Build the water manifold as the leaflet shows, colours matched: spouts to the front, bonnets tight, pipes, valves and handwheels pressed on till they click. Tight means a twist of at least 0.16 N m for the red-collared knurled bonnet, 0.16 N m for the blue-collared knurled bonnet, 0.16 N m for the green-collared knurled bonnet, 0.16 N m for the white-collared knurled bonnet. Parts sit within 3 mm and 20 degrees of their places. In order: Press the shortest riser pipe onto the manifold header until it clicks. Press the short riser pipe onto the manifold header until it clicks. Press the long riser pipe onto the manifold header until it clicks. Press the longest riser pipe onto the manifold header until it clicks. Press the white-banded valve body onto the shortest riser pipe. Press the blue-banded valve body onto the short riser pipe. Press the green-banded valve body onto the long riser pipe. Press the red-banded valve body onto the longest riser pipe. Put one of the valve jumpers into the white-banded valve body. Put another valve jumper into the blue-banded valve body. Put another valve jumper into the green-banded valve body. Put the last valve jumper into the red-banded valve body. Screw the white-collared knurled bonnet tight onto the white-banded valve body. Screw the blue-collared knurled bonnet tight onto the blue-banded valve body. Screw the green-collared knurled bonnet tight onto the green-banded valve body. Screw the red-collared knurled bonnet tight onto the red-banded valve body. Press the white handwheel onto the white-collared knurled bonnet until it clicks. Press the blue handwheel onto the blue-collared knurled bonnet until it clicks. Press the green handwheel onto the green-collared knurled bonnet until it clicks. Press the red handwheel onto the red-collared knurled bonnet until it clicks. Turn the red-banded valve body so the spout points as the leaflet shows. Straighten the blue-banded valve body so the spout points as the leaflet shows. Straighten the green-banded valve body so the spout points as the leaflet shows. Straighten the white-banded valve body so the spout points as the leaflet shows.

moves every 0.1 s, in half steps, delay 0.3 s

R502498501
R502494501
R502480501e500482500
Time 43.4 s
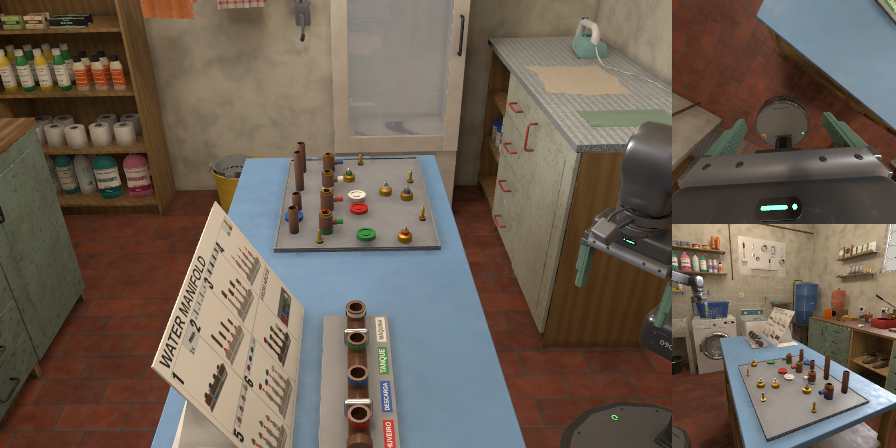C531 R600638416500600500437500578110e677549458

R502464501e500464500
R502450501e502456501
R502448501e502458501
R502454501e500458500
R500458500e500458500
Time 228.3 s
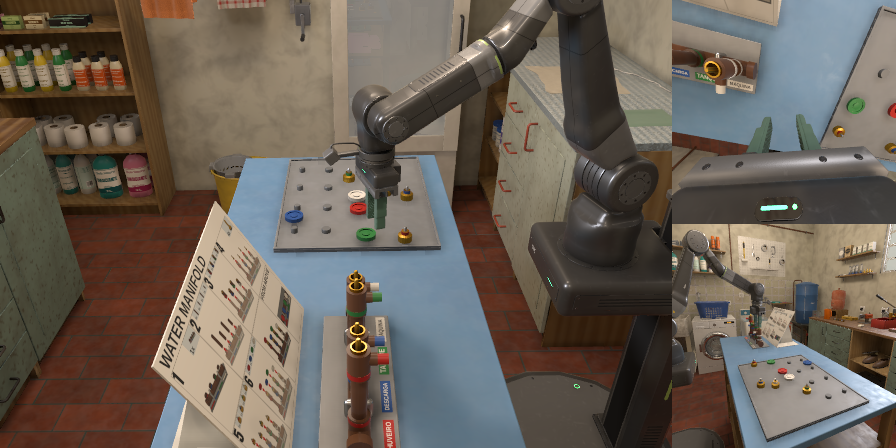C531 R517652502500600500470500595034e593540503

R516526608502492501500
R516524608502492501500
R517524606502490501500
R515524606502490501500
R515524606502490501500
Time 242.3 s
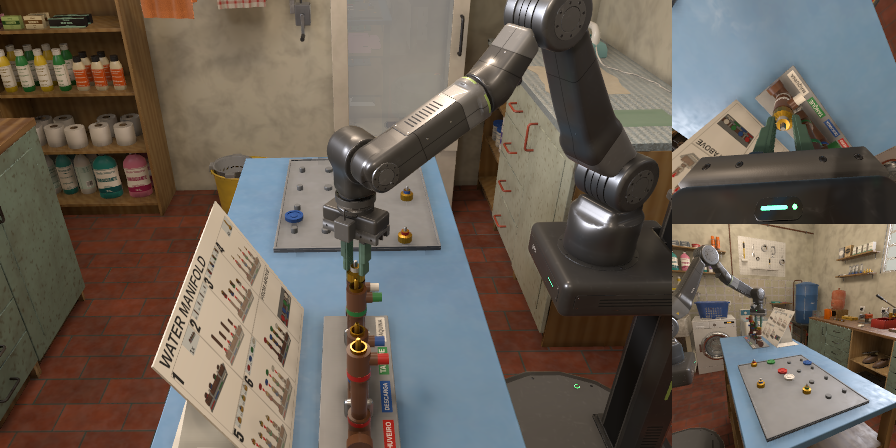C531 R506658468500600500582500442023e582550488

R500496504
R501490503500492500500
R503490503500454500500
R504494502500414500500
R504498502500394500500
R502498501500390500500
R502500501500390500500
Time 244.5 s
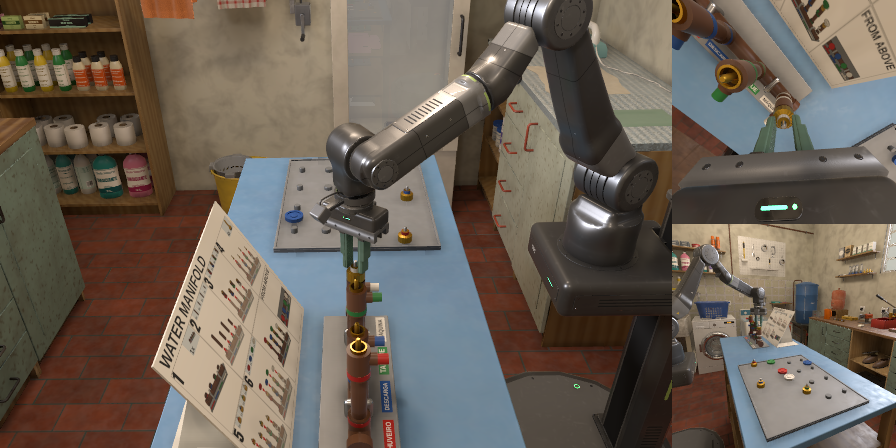C531 R505656468500600500414500552022e582550488

R502498501500390500500
R502498501500390500500
R502498501500390500500
R501500503500398500500
R504506502499436502500
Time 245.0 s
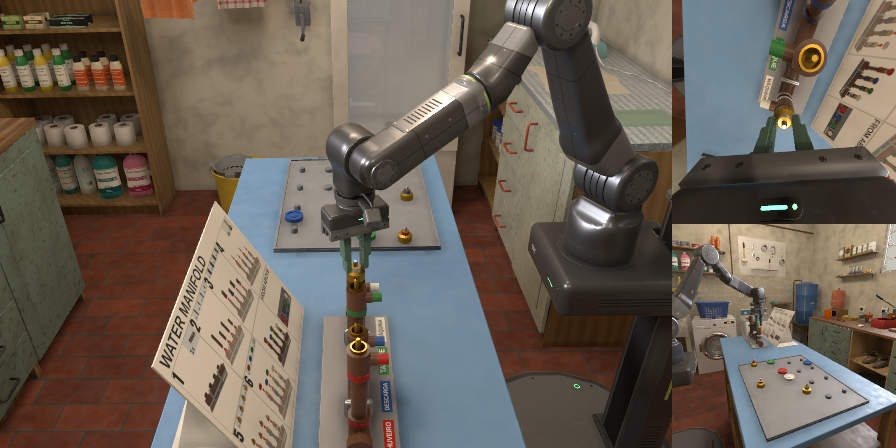C531 R506656468500600500412500453022e582550488

R504512502499476502500
R502512501
R501514503500508500500
R501514503500546500500
R501514503500586500500
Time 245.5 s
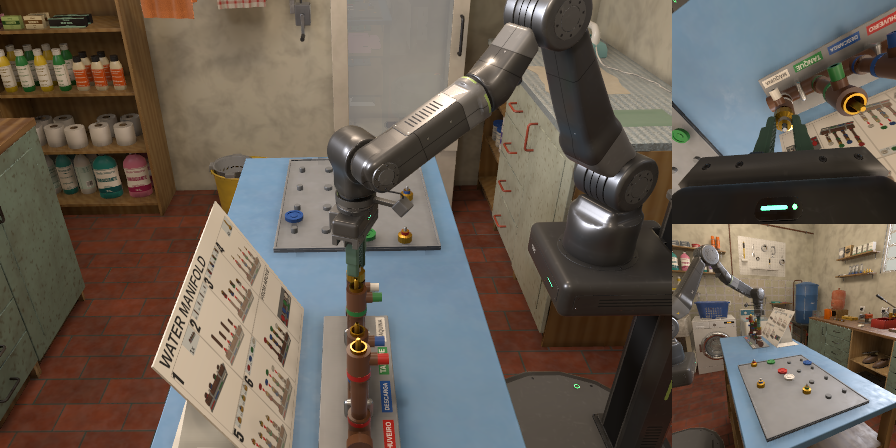C531 R506658468500600500463500407022e582550488

R499514502500606500500
R501514503500610500500
R501514503500612500500
R501514503500612500500
R501514503501610498500
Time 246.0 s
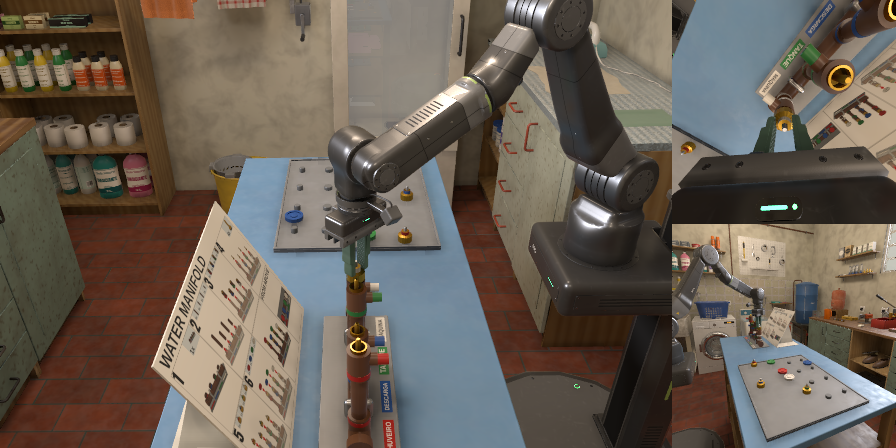C531 R506658468500600500422500438022e582550488

R501514503500610500500
R501514503500612500500
R500514504500612500500
R500514504501610498500
R503514503501610498500
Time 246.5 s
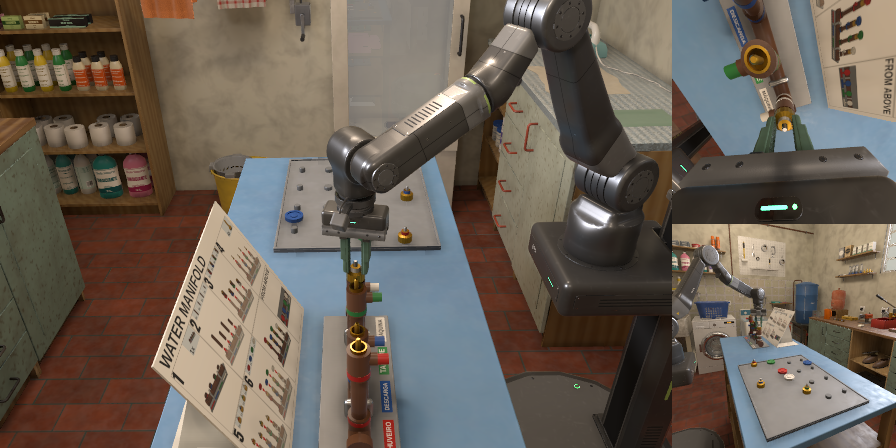C531 R506658468500600500406500533022e582550488

R503514503500610500500
R503514503500610500500
R503514503501612498500
R503514503501612498500
R503514503501610498500
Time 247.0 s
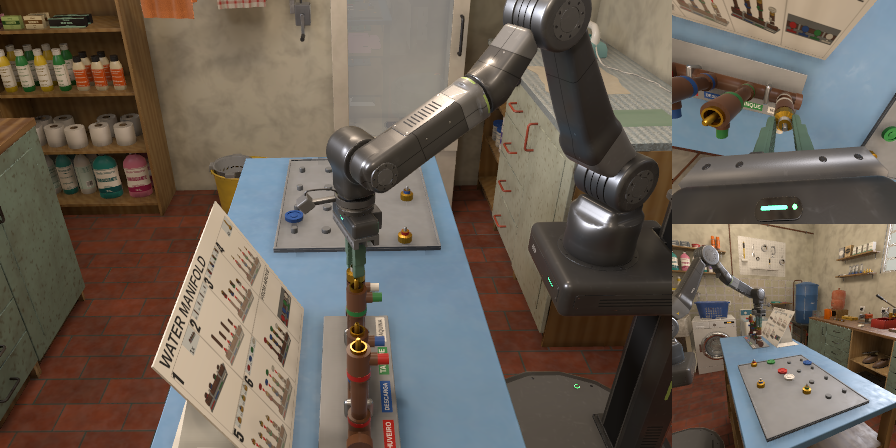C531 R505658468500600500478500597022e582550488

R503514503501610498500
R504514502500612500500
R506514502500612500500
R504514502500610500500
R504514502499610497500
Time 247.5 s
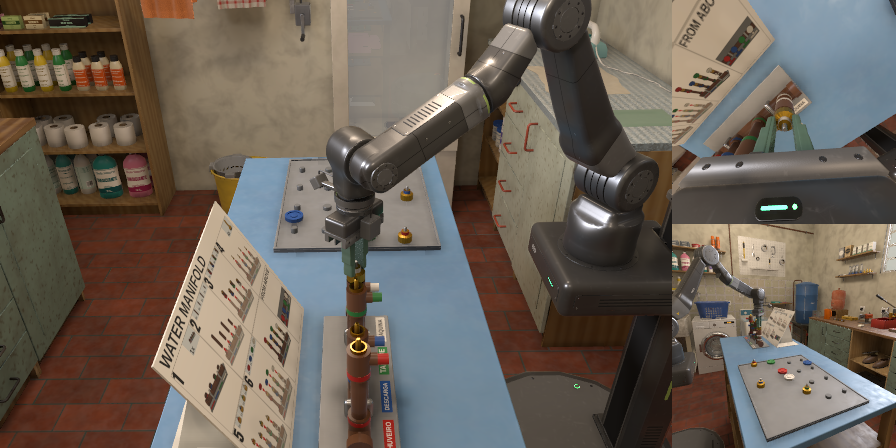C531 R505658468500600500571500571022e582550488

R504514502499610497500
R504514502500604500500
R504514502500566500500
hold
R502514501501506498500
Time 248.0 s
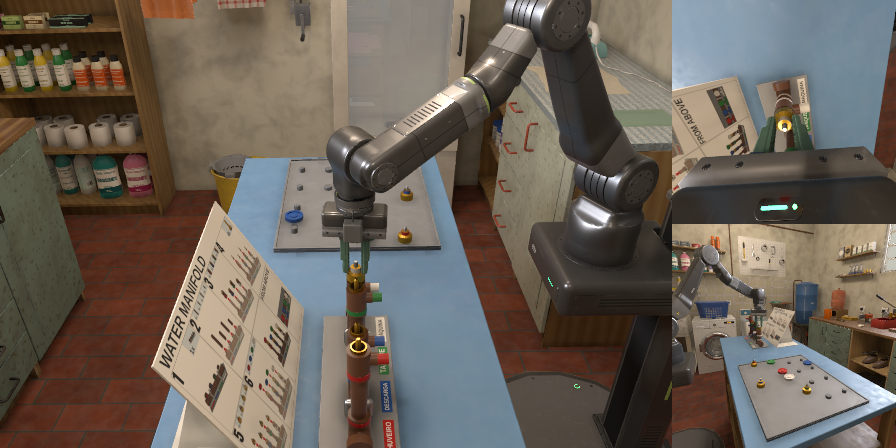C531 R505658468500600500597500477022e582550488

hold
hold
R504508502
R504502502
R502496501
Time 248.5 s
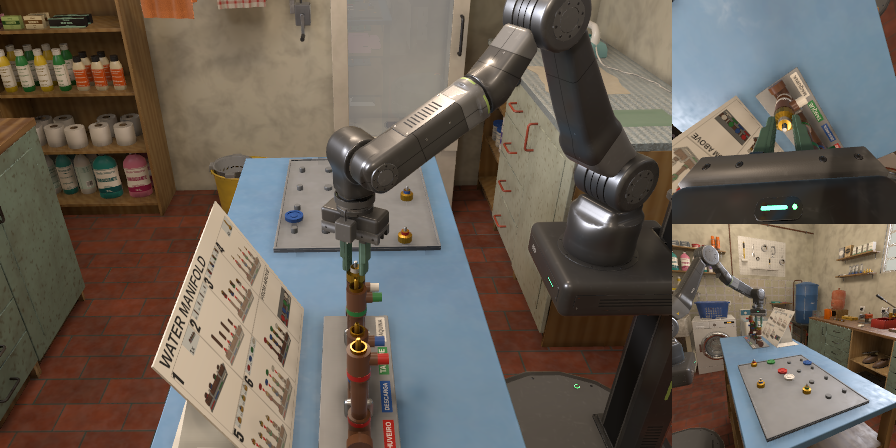C531 R505658468500600500587500450022e582550488

R502492501500494500500
R502492501499456502500
R504496502500416500500
R504498502500396500500
R502498501500392500500
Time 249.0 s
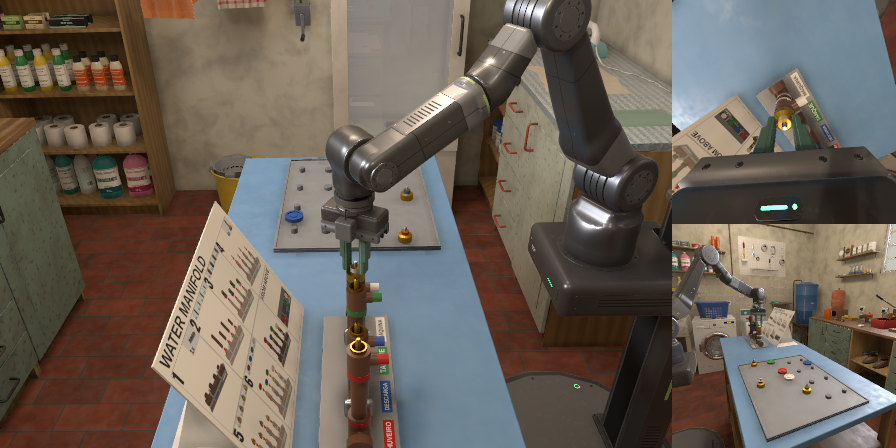C531 R505657468500600500590500456022e582550488

R502498501500392500500
R502498501500392500500
R501500503500392500500
R501500503500392500500
R504498502500392500500
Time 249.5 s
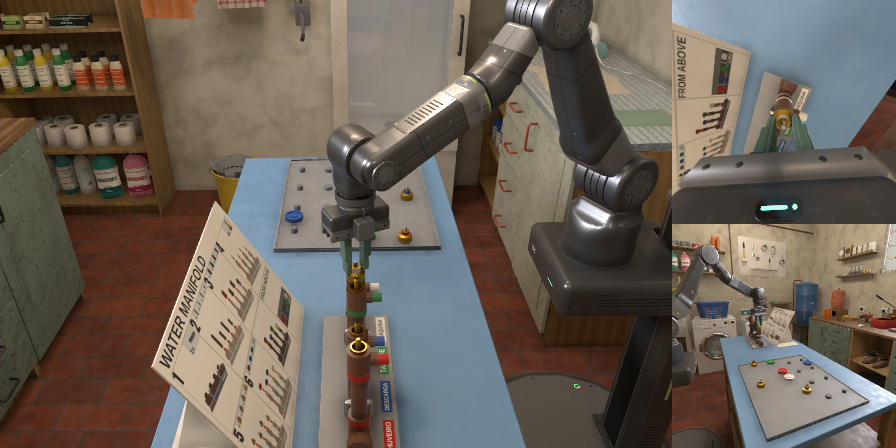C531 R506657468500600500587500549022e582550488

R504498502500392500500
R502498501500392500500
R501500503500392500500
R501500503500392500500
R502498501500392500500
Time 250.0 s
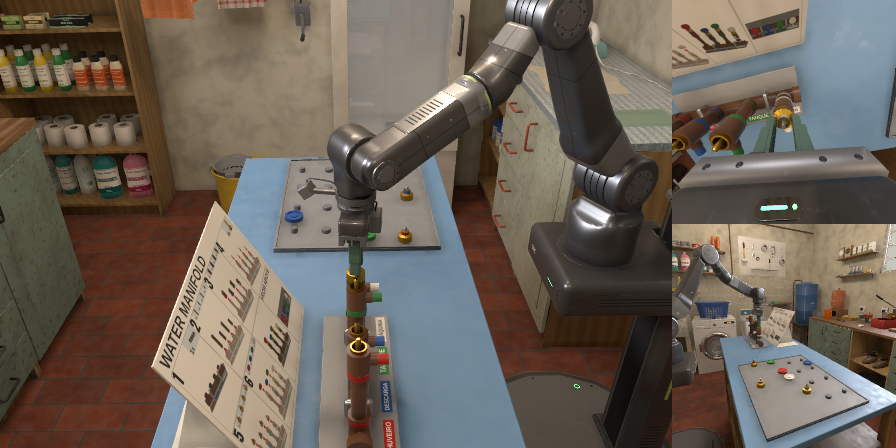C531 R506657468500600500505500600022e583550488

R502498501500392500500
R502498501500392500500
R503498503500392500500
R503498503500392500500
R502498501500392500500
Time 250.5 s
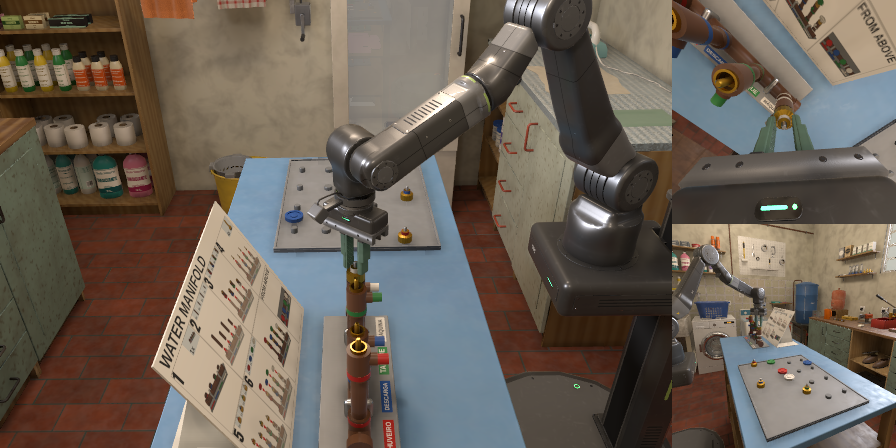C531 R506657468500600500418500557022e582550488

R502500501500392500500
R502500501500392500500
R503498503499392502500
R502498501499392502500
R502498501500400500500
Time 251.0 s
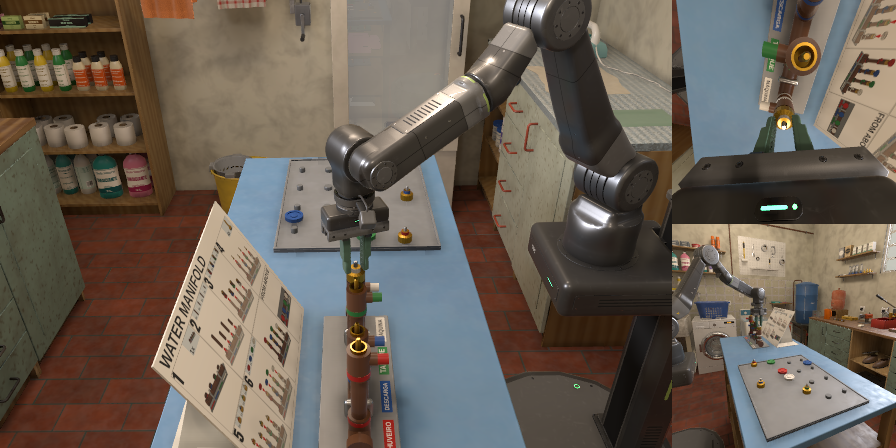C531 R506657468501600500408501461022e582550488

R502506501500436500500
R501512503
R503512503
R501514503500508500500
R501516503500546500500
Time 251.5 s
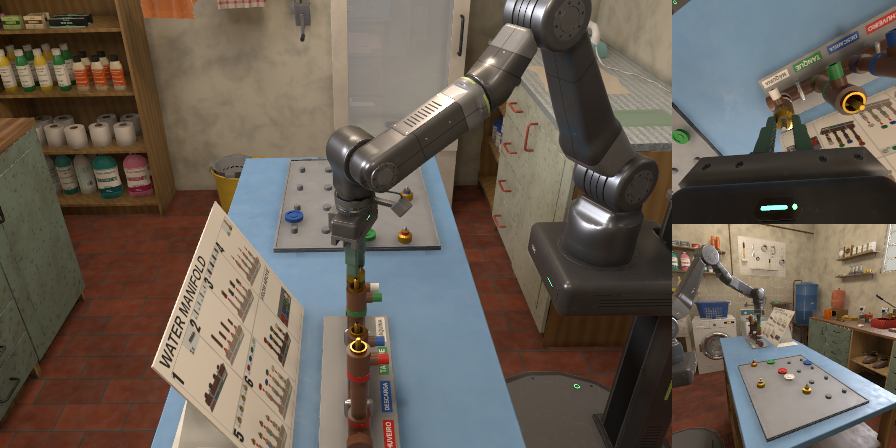C531 R506658468500600500463500407022e582550488

R501516503500586500500
R501516503500606500500
R501516503500610500500
R501516503501612498500
R501516503501612498500
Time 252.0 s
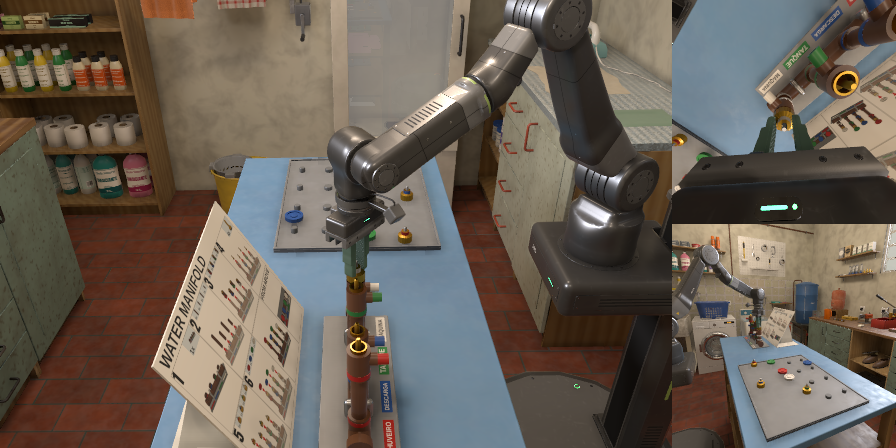C531 R506658468500600500429500430022e582550488

R501516503500610500500
R503516503500610500500
R503516503500612500500
R501516503501612498500
R501516503501610498500
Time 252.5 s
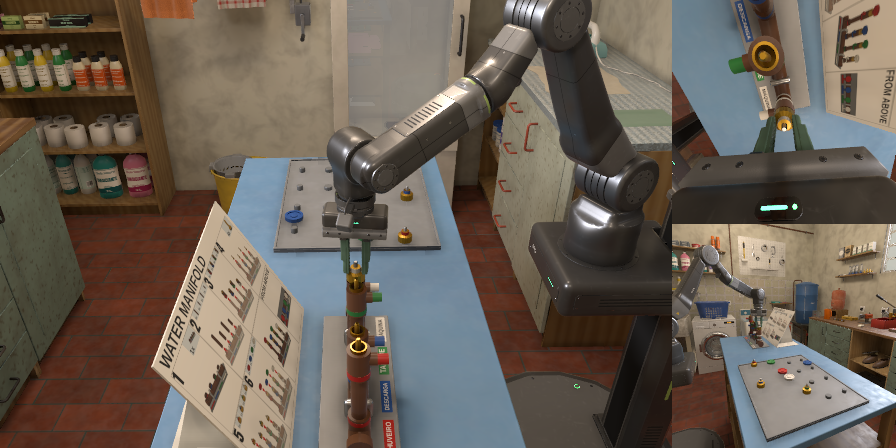C531 R506658468500600500403500523022e582550488

R503516503501610498500
R503516503500610500500
R503516503500612500500
R503516503501612498500
R503516503501610498500
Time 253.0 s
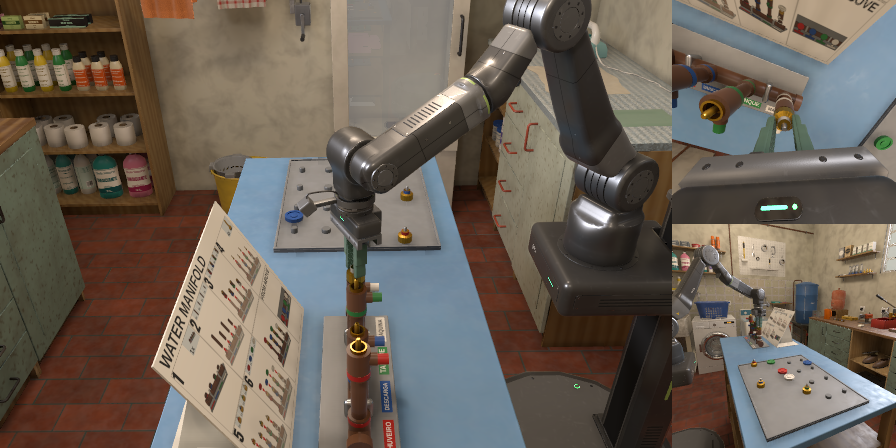C531 R505658468500600500468500595022e582551488

R503516503501610498500
R504516502500610500500
R504516502500612500500
R504516502500612500500
R504516502499610497500
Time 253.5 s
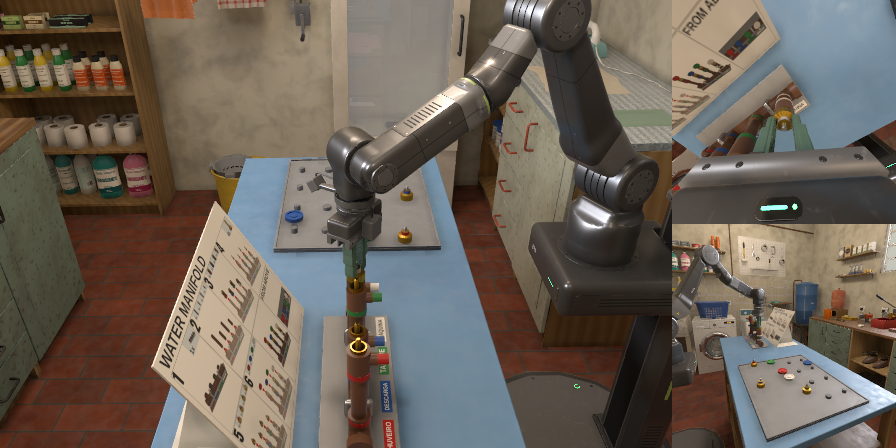C531 R505658468500600500563500577022e582550488

R504516502498610499500
R504516502500612500500
R502516501501604498500
R502516501501566498500
hold
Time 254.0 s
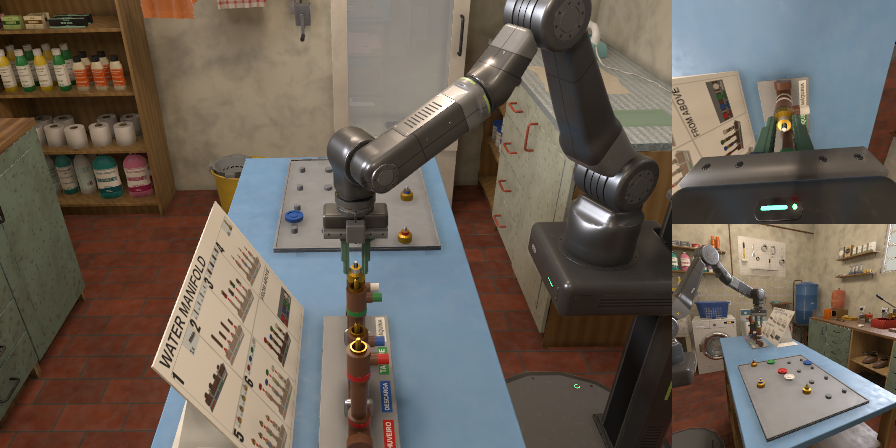C531 R506658468499600500599501487022e582550488

R504516502500506500500
hold
hold
R502510501
R502502501
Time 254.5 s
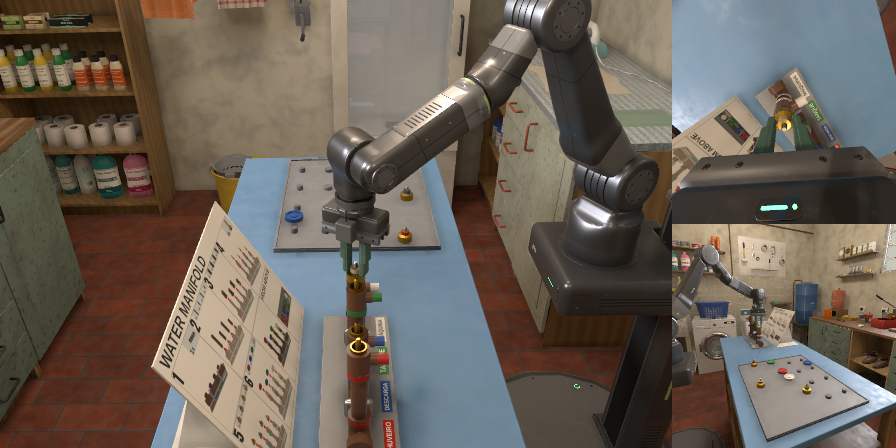C531 R506658468500600500587500450022e582550487

R504498502
R504492502500494500500
R502492501500456500500
R502494501499416502500
R502498501500396500500
R501498503500392500500
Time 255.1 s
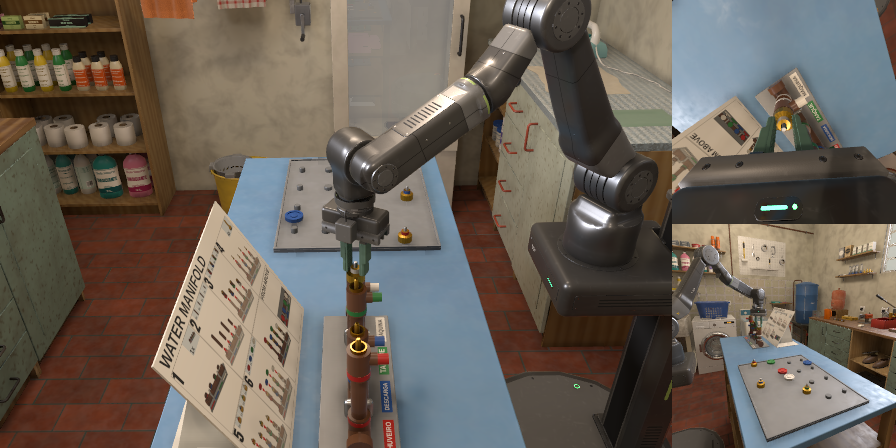C531 R506658468500600500587500451022e582550488

R501500503500392500500
R503498503500392500500
R504498502500392500500
R502498501500392500500
R502500501500392500500
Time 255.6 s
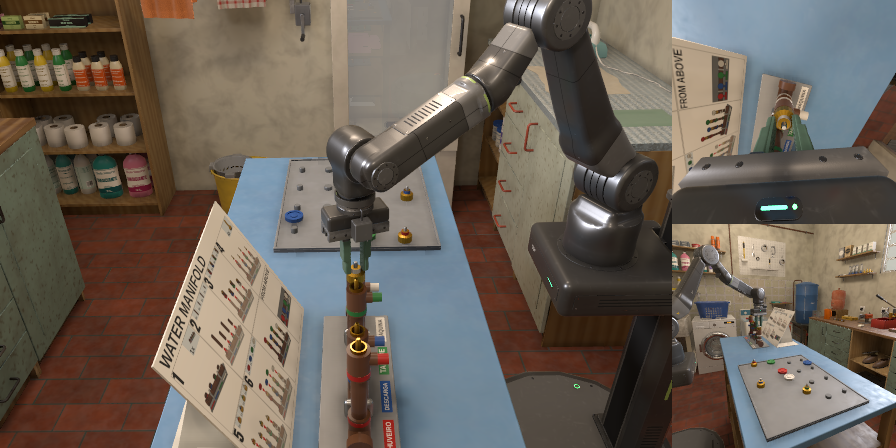C531 R505657468500600500592500539022e582550488

R502500501500392500500
R502498501500392500500
R501498503500392500500
R501498503500392500500
R501500503500392500500
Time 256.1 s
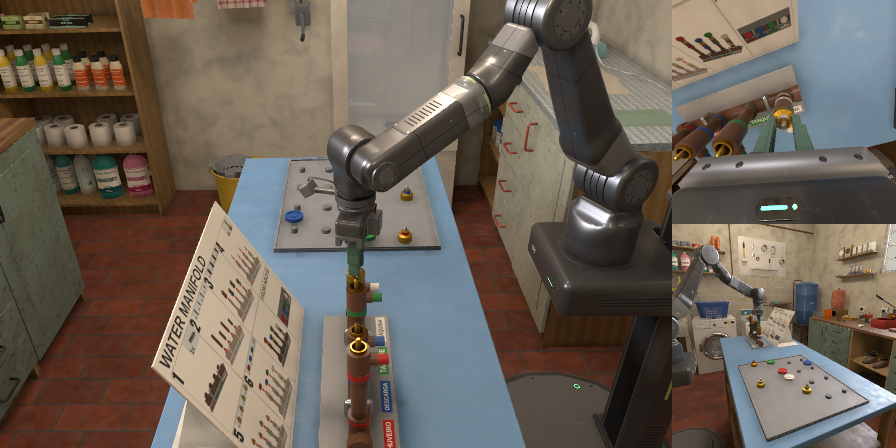C531 R506657468500600500515500599022e582550488

R504498502500392500500
R504498502500392500500
R502498501500392500500
R502500501500392500500
R502500501500392500500
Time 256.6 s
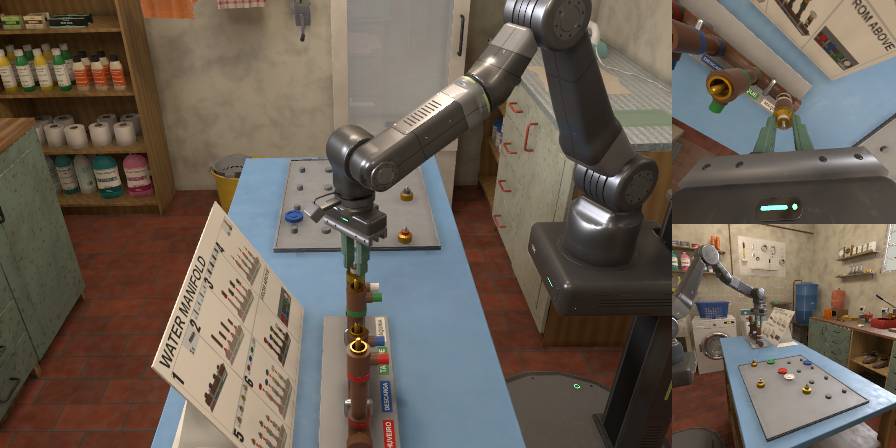C531 R506657468500600500424500566022e582550488

R501498503500392500500
R501498503500392500500
R503498503499392502500
R504498502499392502500
R502498501500400500500
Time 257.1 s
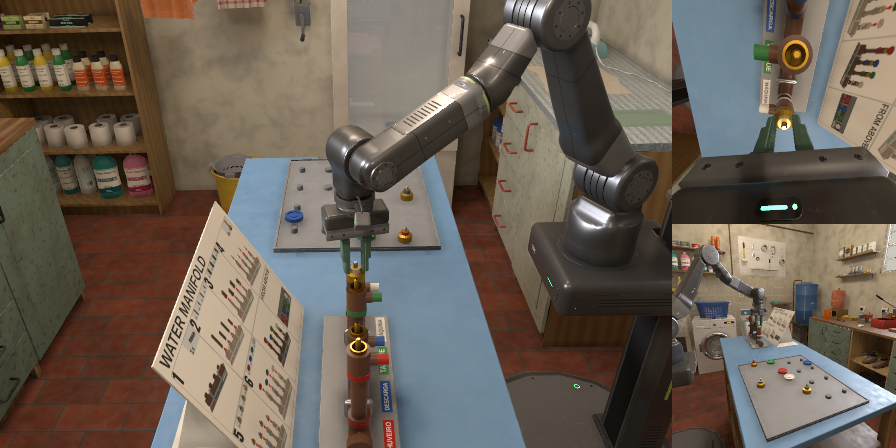C531 R505657468501600500404501471022e582550488

R502506501500436500500
R502512501
R502514501
R502514501500508500500
R502516501500546500500
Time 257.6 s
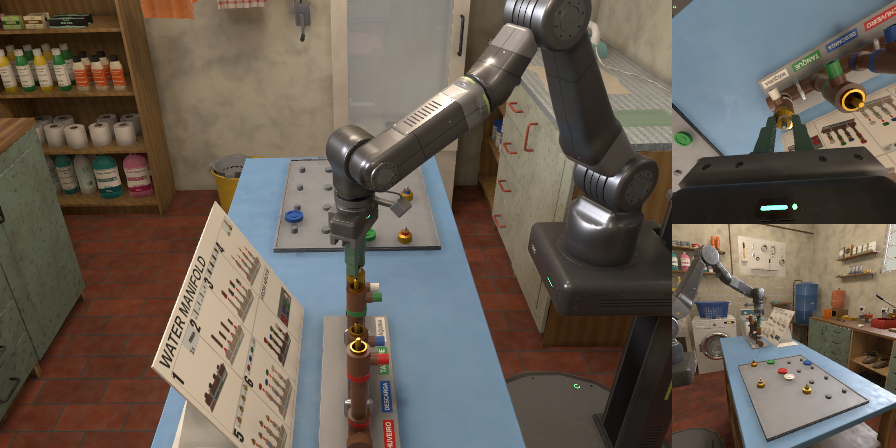C531 R506658468500600500461500408022e582550488

R502516501500588500500
R501516503500608500500
R501516503500612500500
R501516503500614500500
R501516503500614500500
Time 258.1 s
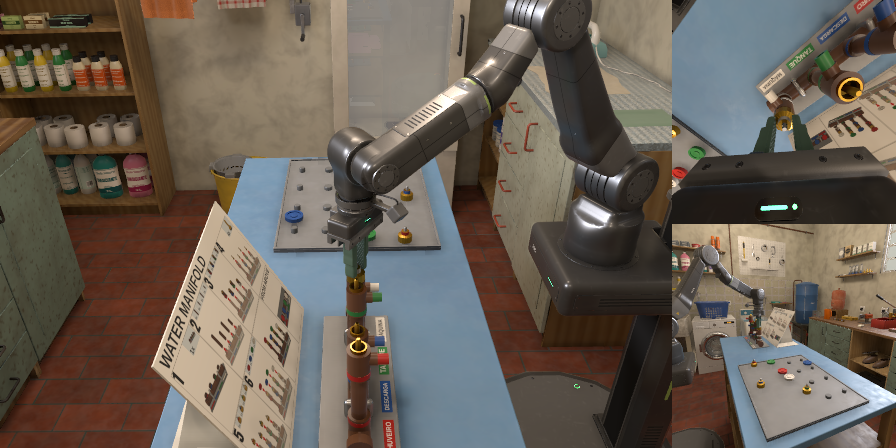C531 R506658468500600500435500424022e582550487

R501516503500612500500
R501516503500612500500
R501516503500612500500
R501516503500614500500
R501516503500614500500
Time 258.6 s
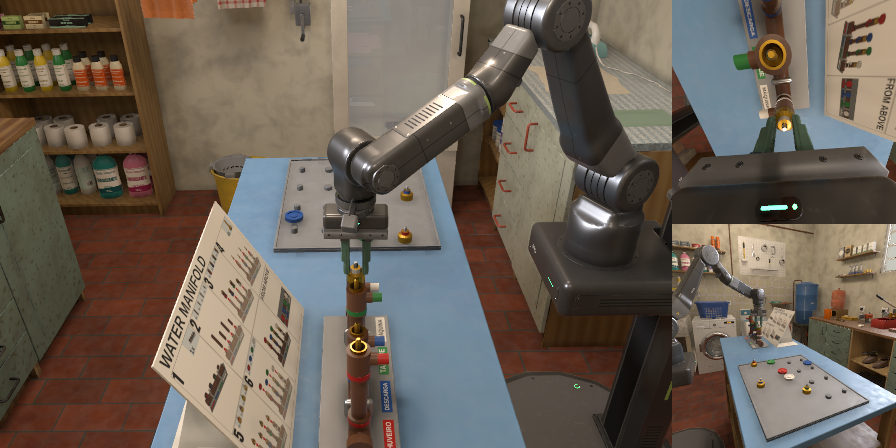C531 R506658468500600500401500516022e582550487

R503516503501612498500
R503516503501612498500
R503516503500614500500
R503516503500614500500
R503516503501612498500
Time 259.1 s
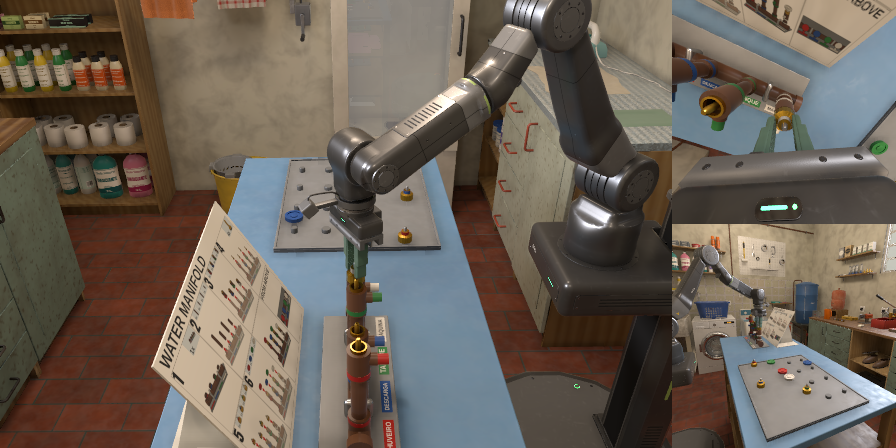C531 R506658468500600500453500589022e581551487

R503516503501612498500
R503516503501606498500
R503510503500568500500
R503504503500526500500
R504500502
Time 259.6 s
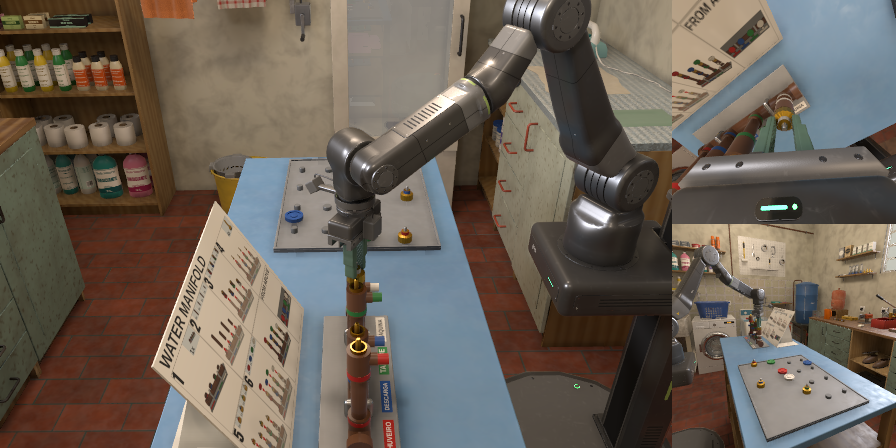C531 R505658468500600500560500580022e581551487

R504496502
R504496502500502500477
hold
hold
hold
